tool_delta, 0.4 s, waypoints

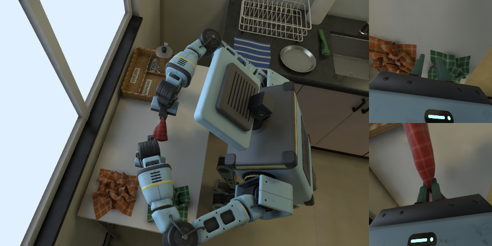R -19 1060 634, -7 100 2, 98 7 -20, 8. L -60 1079 384, 0 100 1, 98 0 -20, 30. Base. Camera 1183, 6 87 50, 100 -7 0

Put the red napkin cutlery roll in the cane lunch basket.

R572360500526500500499 L500500500 B500500500
